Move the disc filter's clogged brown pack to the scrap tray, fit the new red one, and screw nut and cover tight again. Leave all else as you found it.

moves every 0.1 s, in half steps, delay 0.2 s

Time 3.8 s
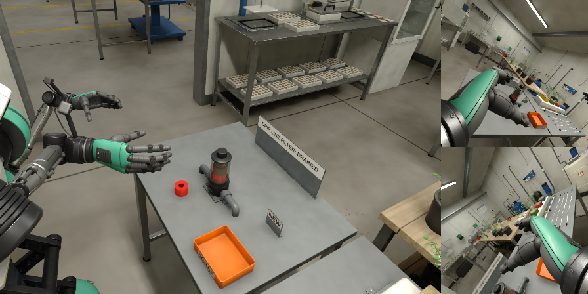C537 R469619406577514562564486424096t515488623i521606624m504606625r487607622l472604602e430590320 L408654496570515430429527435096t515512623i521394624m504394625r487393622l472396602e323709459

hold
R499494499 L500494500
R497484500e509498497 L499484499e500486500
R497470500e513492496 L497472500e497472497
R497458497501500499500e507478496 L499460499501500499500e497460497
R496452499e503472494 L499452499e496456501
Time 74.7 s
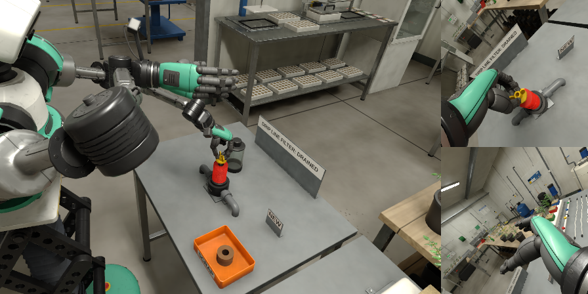C537 R505578427577514562563485424096t515488623i521606624m504606625r487607622l472604602e469563338 L515682476500600500405500469008t515465624i524440626m506444624r490457555l478458551e417627511

L500504503
L503506503
L501508501
L500510500
L499510499i497513495m500504498
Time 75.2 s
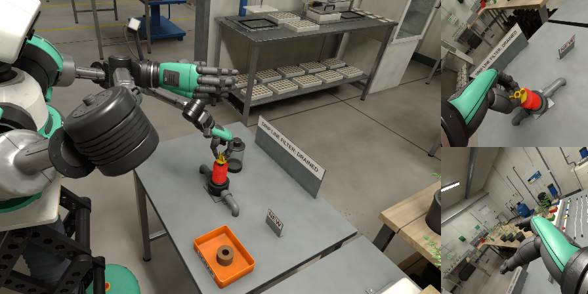C537 R505578427577514562563485424096t515488623i521606624m504606625r487607622l472604602e469563338 L515683476500600500405500469008t515465624i524440626m506444624r490457555l478458551e417628511

L499510499
L500510500
L500510500
L500510500
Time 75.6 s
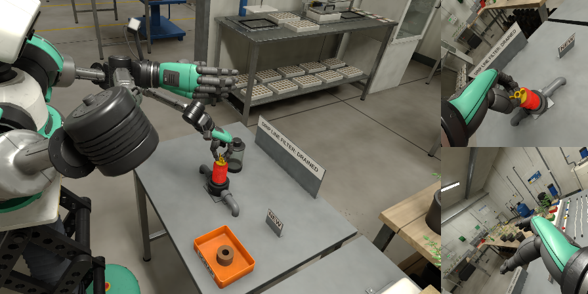C537 R505578427577514562563485424096t515488623i521606624m504606625r487607622l472604602e469563338 L515685476500600500405500469008t515465624i524440626m506444623r490457555l478458551e417629510

L500510500
L500514500i498511497
L501500501500500500500
L500500500
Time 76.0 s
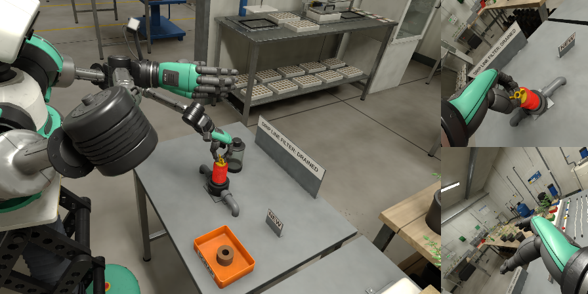C537 R505578427577514562563485424096t515488623i521606624m504606625r487607622l472604602e469563338 L515686476500600500405500469008t515466624i524440625m506445623r490457555l478458551e417629510

Li498513495
hold
hold
hold
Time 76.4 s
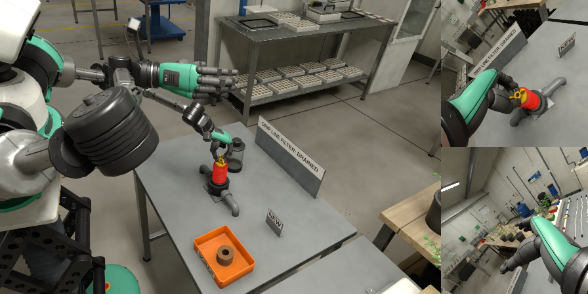C537 R505578427577514562563485424096t515488623i521606624m504606625r487607622l472604602e469563338 L515686476500600500405500469008t515466624i524440626m506445623r490457555l478458551e417629510

Lt503486496i497510497m500502499
Lt501494499i499504499m500501500
L500500500t500501500i501500500m500499500
Li501499500m500499500
Lt500502500i500498500m500498500
Lt500502500i500498500m500497500
Lt500504500i500495500m500494500
Lt500510500i500488499m500487501r500501502l500501501
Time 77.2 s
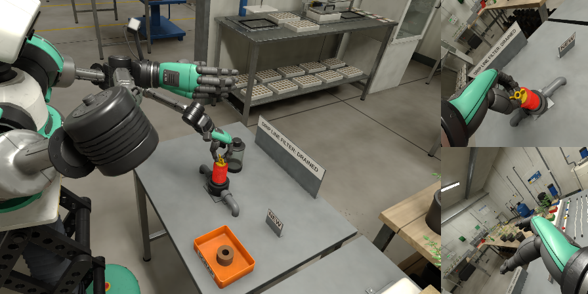C537 R505578427577514562563485424096t515488623i521606624m504606625r487607622l472604602e469563338 L515686476500600500405500469012t515468624i525439626m506444623r490457555l478458551e417629510

Lt500513500i499481499m500483502r500502506l501502505
Li499483499r500502504l500502504
Li499494500r500502507l501502506
Li500502500l500501504
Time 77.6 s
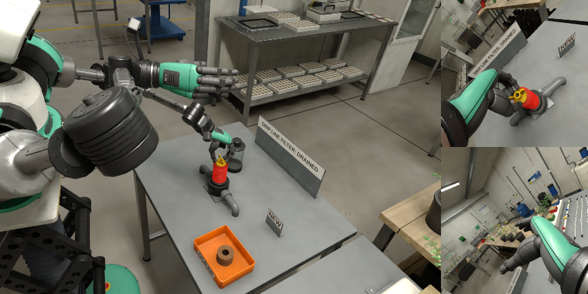C537 R505578427577514562563485424096t515488623i521606624m504606625r487607622l472604602e469563338 L515686476500600500405500469033t514477624i524427625m506431624r490458558l478459552e417629510

Li500504501m500499500r500500505l501500504
L503496497t501500500r500500502l500500502
L504494493
L504494493i500501500
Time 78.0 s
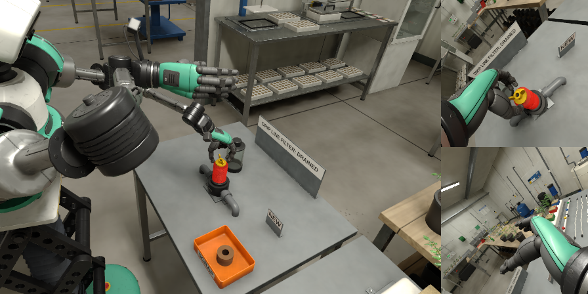C537 R505578427577514562563485424096t515488623i521606624m504606625r487607622l472604602e469563338 L515686476500600500405500469045t514483624i524422625m506424625r490460565l479461558e417629510

L503496497
L503498509
L504500521
L509502527
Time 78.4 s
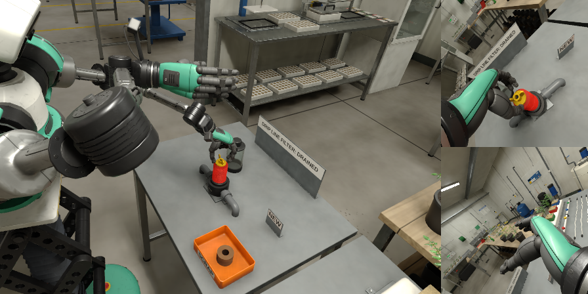C537 R505578427577514562563485424096t515488623i521606624m504606625r487607622l472604602e469563338 L516685475500600500405500469044t515483624i524423626m506424625r490460566l478461559e418629509

L516500526
L528500523499492501500
L536500520500480500500
L538498508500474500500
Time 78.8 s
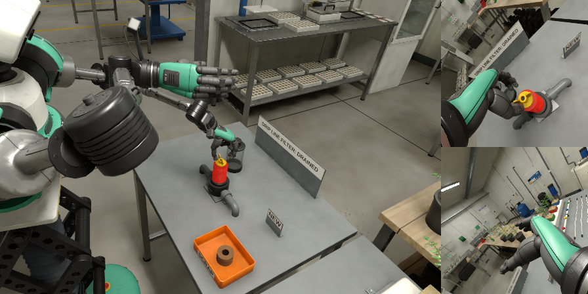C537 R505578427577514562563485424096t515488623i521606624m504606625r487607622l472604602e469563338 L518685480500600500405500469044t515483624i524424626m506424625r490460566l478461559e418629510

L537500495500474500500
L526500478500474500500t501496500
L510500468503474500500t503496500
L492498466503474500500t504496500
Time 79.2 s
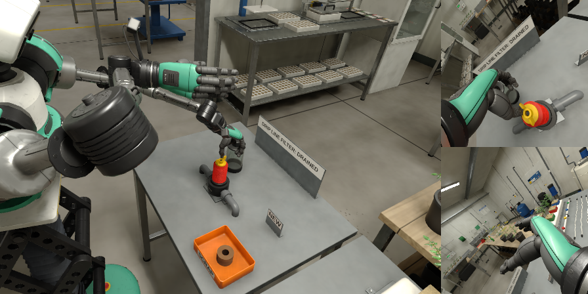C537 R505578427577514562563485424096t515488623i521606624m504606625r487607622l472604602e469563338 L525685483500600499411499454047t512485624i524424626m506424625r490460566l478461559e424628503

L475500468500476500500t504499500
L464502480500484500500t504501500e490504510
L456502495500492500500t503503501
L463500513t501504501
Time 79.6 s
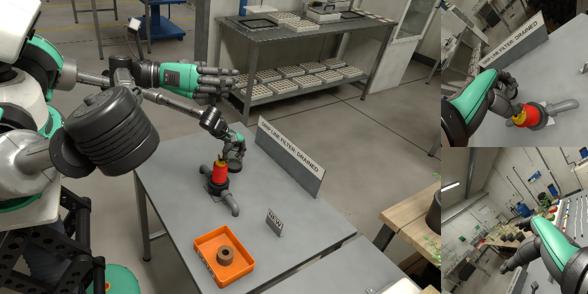C537 R505578427577514562563485424096t515488623i521606624m504606625r487607622l472604602e469563338 L525685477500600500421500438040t514479624i524424626m506424625r490460566l478461559e428630498

L471502528t499505501
L488500537
L502500540t496502500
L519500534t495499499
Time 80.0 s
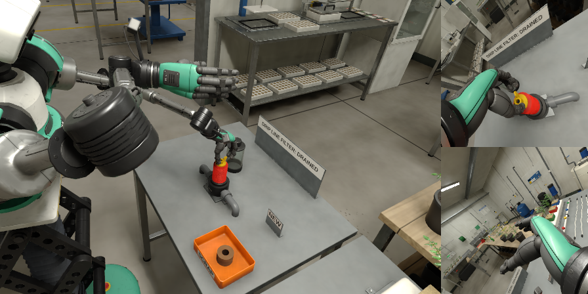C537 R505578427577514562563485424096t515488623i521606624m504606625r487607622l472604602e469563338 L518685478500600500424500435043t520482625i524424626m506424625r490460566l478461559e423630503

L533500526t494496499
L539500506t496493499
L540500489t499491499
L529500472t502492499
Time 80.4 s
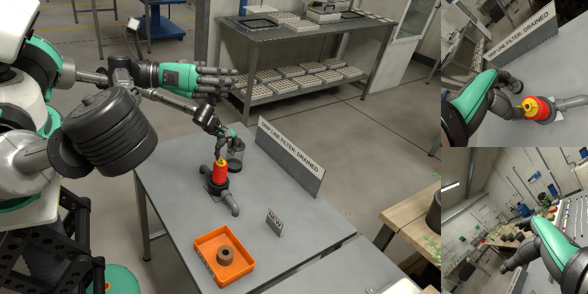C537 R505578427577514562563485424096t515488623i521606624m504606625r487607622l472604602e469563338 L520686485500600500424499435051t514490625i524424626m506424625r490460566l478461559e423630503

L515498463t504493500
L496498462t505496500
L482500464t506499501
L468502478t505502501e488502514
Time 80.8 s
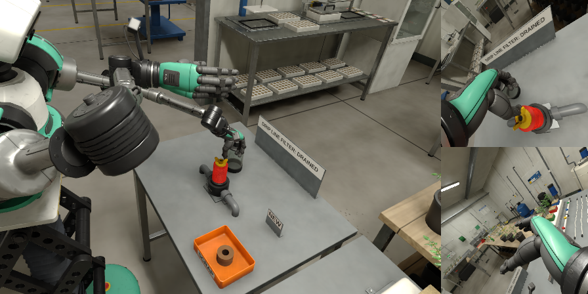C537 R505578428577514562563485424096t515488623i521606624m504606625r487607622l472604602e469563338 L526686481500600500424500436041t511480623i524424626m506424625r490460566l478461559e428629497

L461502494t504504501
L463500511t502506501
L470502523t500506501
L487500535t498506500
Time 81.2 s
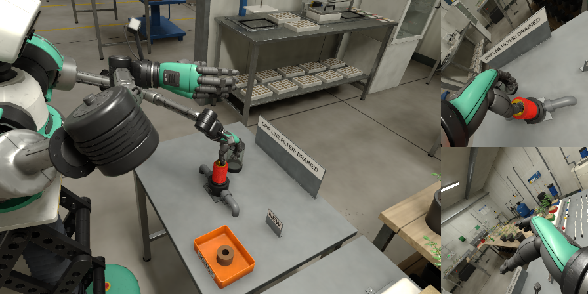C537 R505578427577514562563485424096t515488623i521606624m504606625r487607622l472604602e469562338 L521686476500600500424500435038t517477624i524424626m506424625r490460566l478461559e426630500

L501500541t496504500
L516500537t494501500
L531500529t494497500
L538500511t496493499
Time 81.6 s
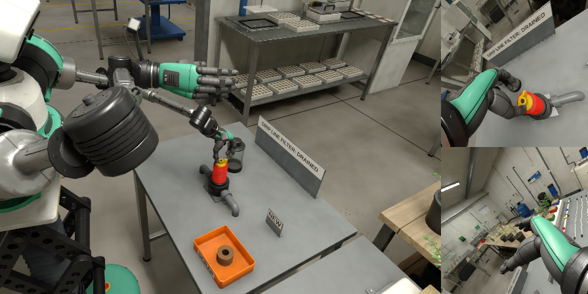C537 R505578427577514562563485424096t515488623i521606624m504606625r487607622l472604602e469563338 L517686481500600500423500436049t520488625i524424626m506424625r490460566l478461559e422630504

L541498494t498491499
L532498475t502491499
L519498462t504492500
L501500460t505494500
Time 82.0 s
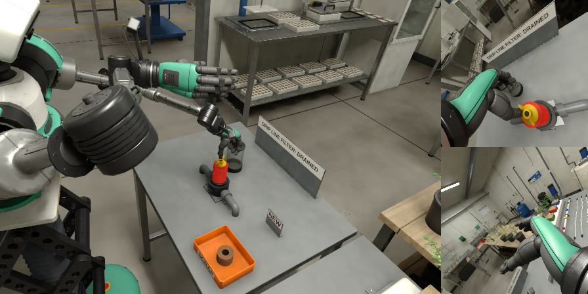C537 R505578428577514562563485424096t515488623i521606624m504606625r487607622l472604602e469563338 L524686484499600500424499435048t510487624i524424626m506424625r490460566l478461559e426629500

L484500463t506498501e500500500
L471502475t505501501
L463500491t504504501
L463502508t502506501
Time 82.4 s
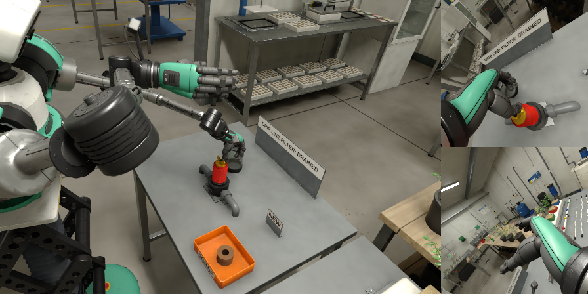C537 R505578427577514562563485424096t515488623i521606624m504606625r487607622l472604602e469563338 L525686477500600500423500436038t513476624i524424626m506424625r490460566l478461559e428629497

L468500525t501507500
L484500535t498506500
L498500541t496504500
L515500536t494501500
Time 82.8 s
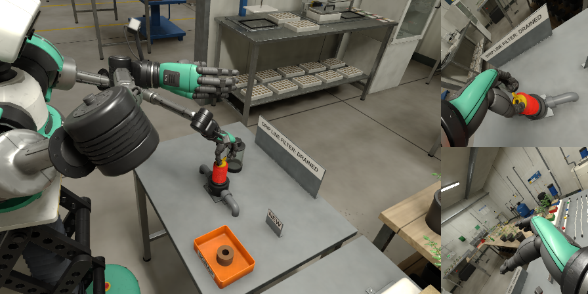C537 R505578427577514562563485424096t515488623i521606624m504606625r487607622l472604602e469563338 L518686477500600500424500436042t520481625i524424626m506424625r490460566l478461559e423630503

L529500530
L538500513t496494499
L541498497t498491499
L534498478t501491500
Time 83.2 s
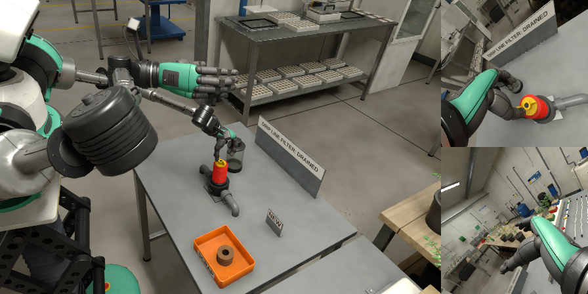C537 R505578427577514562563485424096t515488623i521606624m504606625r487607622l472604602e469563338 L520687484500600500424499436052t515491625i524424626m506424625r490460566l478461559e423630503

L522498465t504492500
L504498460t505494500
L487500460t506497500
L471502473t506501501e488504514
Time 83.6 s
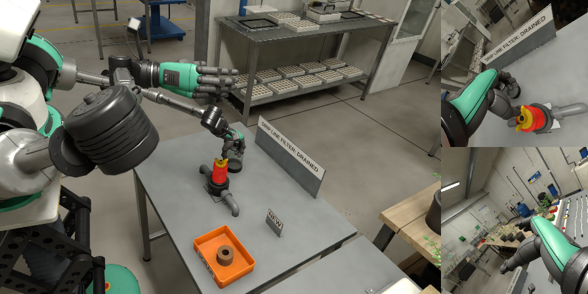C537 R505578428577514562563485424096t515488623i521606624m504606625r487607622l472604602e469563338 L526687481500600500424500436043t510481624i524424626m506424625r490460566l478461559e428629497

L462502489t505503501e483502525
L463500508t503505501
L467500521t500506501
L481500532t498506500
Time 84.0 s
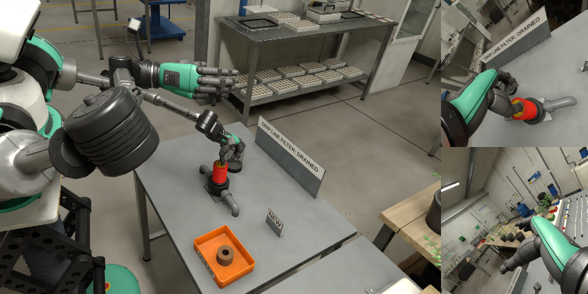C537 R505578427577514562563485424096t515488623i521606624m504606625r487607622l472604602e469563338 L521687476500600500424500436038t517477624i524424626m506424625r490460566l478461559e426630499

L495500538t496504500i500501500m500501500
L495498524t494501500
L489498503t494499500i500502500m500502500
L490498479t497496500
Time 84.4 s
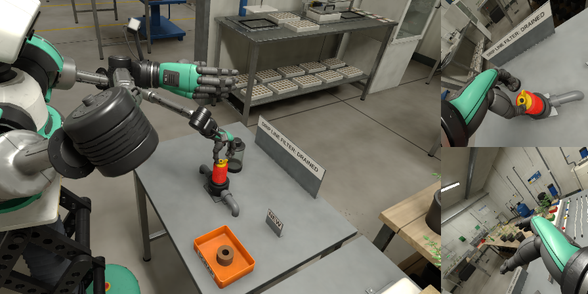C537 R505578427577514562563485424096t515488623i521606624m504606625r487607622l472604602e469563338 L517687481500600500424500436047t520486625i524424626m506424625r490460566l478461559e422630504

L501500463t500484497i499508498m500507498r500500498l500500499
L503502466t502472493i499513497m500512496r500500497l501500497
L502506482t500499500i500503500m500502500r500500501l501500500
L502506493500498500500t499507502i501503502m500503502
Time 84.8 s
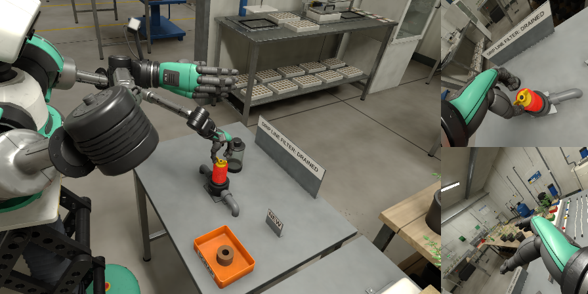C537 R505578428577514562563485424096t515488623i521606624m504606625r487607622l472604602e469563338 L516687478500600500424500435039t515481624i523427625m506427625r490460565l478461559e422631504

L501506499500496500500i501507502m500507503l500500502
L499504501500496500500t500499500i500503500m500503500
L497506500t501482496i499505497m500506497r500500498l500500499
Lt501486497i499500498m500503497r500500497l500500498
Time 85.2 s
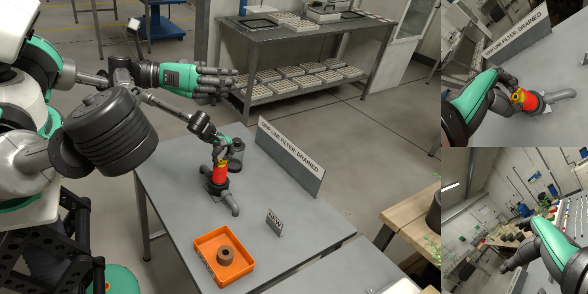C537 R505578427577514562563485424096t515488623i521606624m504606625r487607622l472604602e469563338 L516687475500600500425500434028t515477624i524435626m506433625r490460566l479461559e423632502

Lt501493499i500499500m500503499l500500498
Lt501495500i500499501m500501501r500499498l500499498
L501502504500504500500t501495499i500501500m500502500r500499498
L501504504500512500500t501493498i500503499m500504499
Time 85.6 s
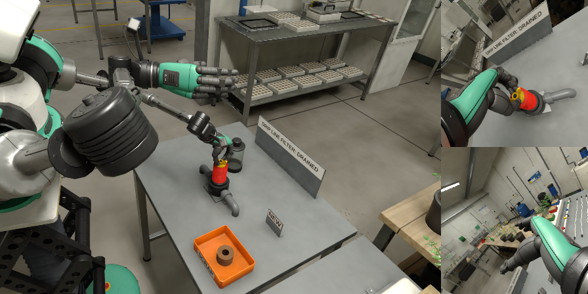C537 R505578427577514562563485424096t515488623i521606624m504606625r487607622l472604602e469563338 L516688475500600500425500434015t515467622i523439624m506437623r490460564l479461558e423632502

L501504504500532500500t501491498i500504500m500505499l500500499
L500504503500558500500t500489497i500504499e477484536
L501504501500572500500t500488497r500500499
L501504501500576500500t500486496i499505499m500505498
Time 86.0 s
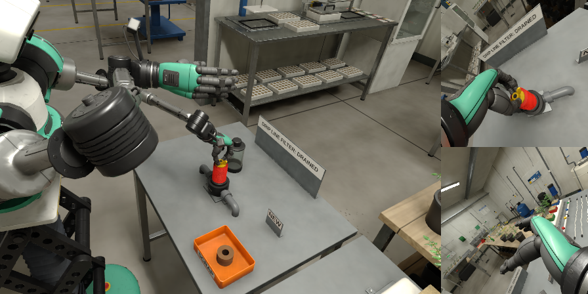C537 R505578427577514562563485424096t515488623i521606624m504606625r487607622l472604602e469563338 L516688475500600500418500443013t516467623i523440624m506439624r490459562l478460556e421632504

L501504501501576499500t500485495l501500499
L503504503500578497500t500484495i499506499m499506498
L503504503499578499500t500482494i499507498m499507498
L503504503499576499500t500481493m499507497r500499499
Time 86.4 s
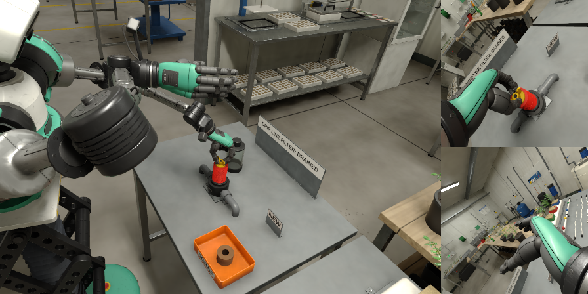C537 R504578427577514562563485424096t515488623i521606624m504606625r487607622l472604602e469563338 L515688475499600500400499493012t516467623i523441624m507440624r490459561l478460556e416628511

L503506503500576497500t500479493i499507497l500499499
L504506501500578497500t499478492i499508497m500507497
L503506500499578499500
L504506499499576499500t498477491i499510497m500507497r499500499
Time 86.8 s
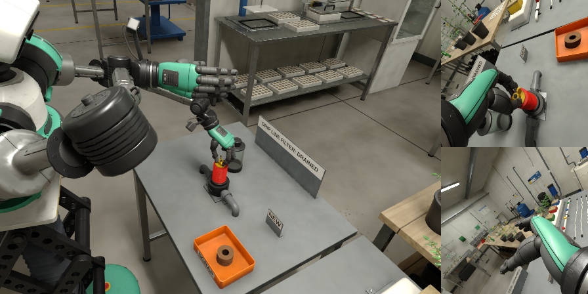C537 R504578427577514562563485424096t515488623i521606624m504606625r487607622l472604602e469563338 L515688475499600500412499548011t517467623i523441625m506441624r490458560l479460555e416626512

L504506499499554499500t497476490i499511496m500508496
L503506497499526499500t496475490l500500499
Lt495474489i498512495r500500499
hold
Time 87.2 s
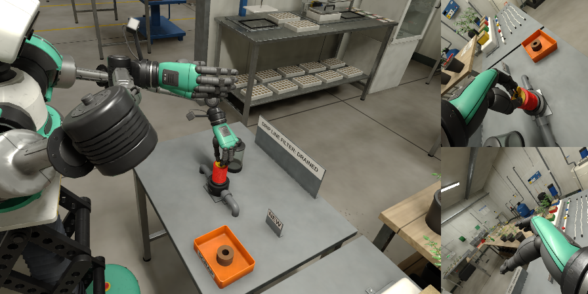C537 R505578427577514562563485424096t515488623i521606624m504606625r487607622l472604602e469563338 L515688476499600500446500584010t519466624i523440625m506442624r490458560l479459554e424627504

L503500500500500500500t495472488i498513495m500508496
L503500500
Lt495471486i499514494m499510495r500499499
hold
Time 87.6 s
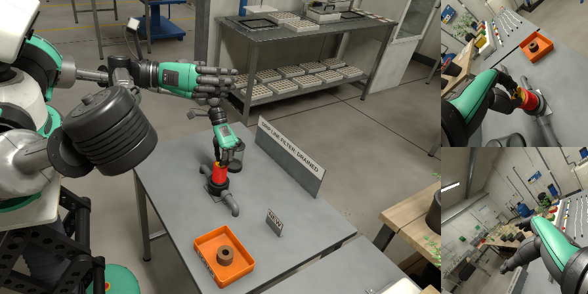C537 R505578427577514562563485424096t515488623i521606624m504606625r487607622l472604602e469563338 L515688476499600500448500585010t519466624i523440625m506442624r490459559l478459553e425627504

Lt495469485i498515494m499511495l500500499
L500500500500500500500
Lt496468484i497517493m500511494r500500499l500499499
L501500499
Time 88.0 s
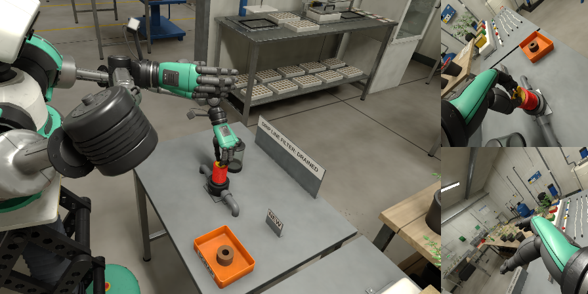C537 R505578427577514562563485424096t515488623i521606624m504606625r487607622l472604602e469563338 L515688476499600500448500585009t518465623i524439625m505442624r490458558l478459553e424627504

Lt496467483i497518493m500513494
L501500499500496500500t497479491i498511496m500508496
L503502497501486499500t499496499i500502500m500501500
L504504496501478499500t500501500i501499500m500499500
L504504496500476500500t500501500i500498500m500498500
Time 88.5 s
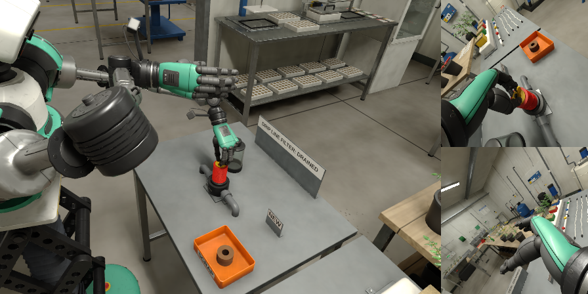C537 R505578427577514562563485424096t515488623i521606624m504606625r487607622l472604602e469563338 L515688476499600500446500584009t518465623i523440625m505442624r490458557l478458552e424627504

L503506497500480500500t500501500i500497500m500497500
L501504499500486500500t500501499i500496500m500497500
L501496499500492500500t500506500i500493501m500493501r500500502l500501501
L500476500t499507500i500495500m501493501l501503503
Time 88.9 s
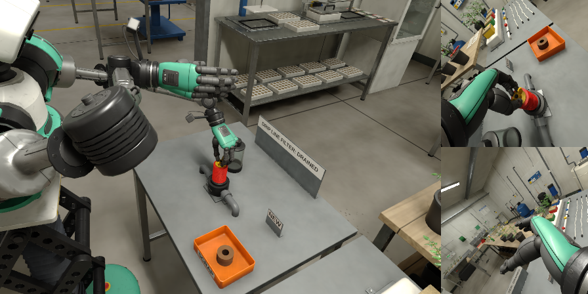C537 R505578427577514562563485424096t515488623i521606624m504606625r487607622l472604602e469563338 L516688476500600500433499575015t517469624i523438625m505440624r490458557l478458552e421627507

L501456504500494497500t498507500i500496500m501494501r500502506l501502503
L505450517500486494500t498508501i500493500m501491501
L512456536500472489500t499510501i500489501m501488501r500501505l500500502
L519470560502452476500i500491500r500500502
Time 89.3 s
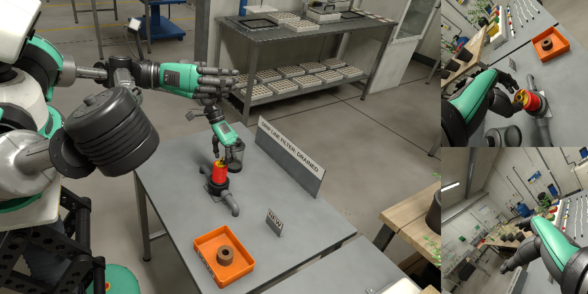C537 R505578427577514562563485424096t515488623i521606624m504606625r487607622l472604602e469563338 L516683476500600500430500571029t516476624i524432625m505433625r490458560l478461554e420626510

L524484574502438468500i500495500r500500502l500500502
L527494577495432469500r500500502
L528500575489428480500l501500502
L533506574484426498500
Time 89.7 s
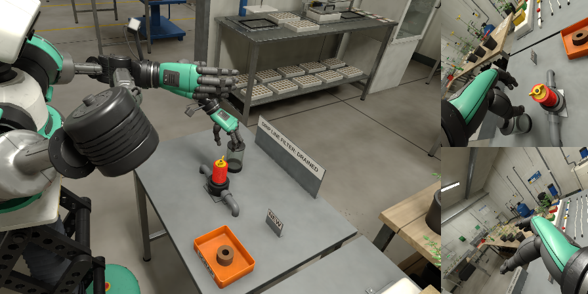C537 R505578427577514562563485424096t515488623i521606624m504606625r487607622l472604602e469563338 L520677487515599504412512545049t515485625i524421625m506421626r490460565l478461557e411624517

L537510576484428515500l500500502e540502472
L540520576484430529500e569490453
L536528569485440531500l500500501e577486442
L523538547493458521500
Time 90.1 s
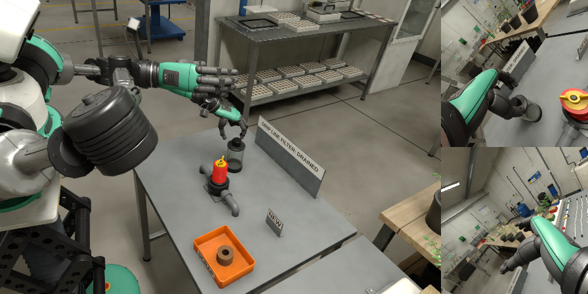C537 R505578427577514562563485424096t515488623i521606624m504606625r487607622l472604602e469563338 L527677504517599504402517493050t515486625i524421625m506421626r490460566l479461559e412626515

L511538526497474511500
L501522510500488506500
L500506503
hold
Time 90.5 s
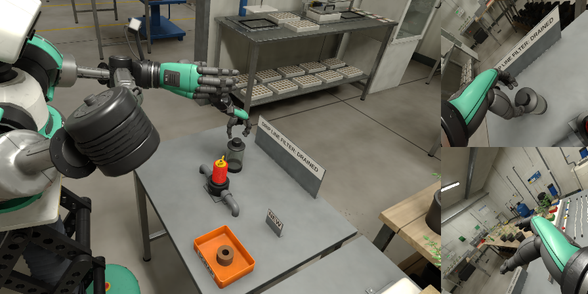C537 R505578427577514562563485424096t515488623i521606624m504606625r487607622l472604602e469563338 L532684514500600499408500460050t515486625i524421625m506421626r490460566l479461560e425624505

hold
L501514499
L501528499t500497500i500503500m500503500
L501532499t500491500i500508500m500509500
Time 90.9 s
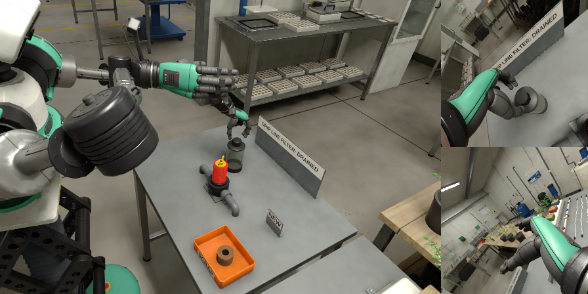C537 R505578427577514562563485424096t515488623i521606624m504606625r487607622l472604602e469563338 L532685515500600500409499459050t515486625i524421625m506421626r490460566l479461560e426624504

L500526500t500488500i500512500m500513500
L500516500t500488500i500512500m500513500
L500508500t500498499i500501500m500501499
Lt501481495i499505498m500505497r500500498l500500498
